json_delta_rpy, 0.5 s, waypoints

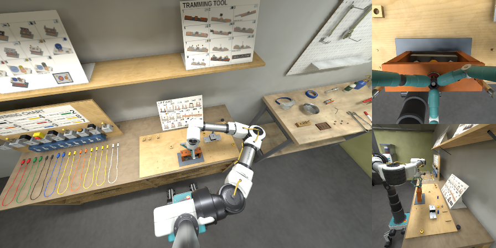R 374 -131 161, 4 0 -100, -51 -86 -2, 11, tips 0 -12 166, 11 6 167, -10 6 167. Base. Camera 50 -23 1088, 53 -11 -84, -21 -98 0

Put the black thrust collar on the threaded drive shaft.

{"arm": {"position": {"x": -0.5, "y": 0.3, "z": -14.2}, "grip": 0.00, "thumb": {"thumb_x": 0.0, "thumb_y": 4.7, "thumb_z": -2.5}, "index": {"index_x": -4.5, "index_y": -3.6, "index_z": -2.4}, "middle": {"middle_x": 4.2, "middle_y": -3.6, "middle_z": -2.8}}, "base": {"forward": 0.0, "left": -0.2, "turn_left": 0.0}}
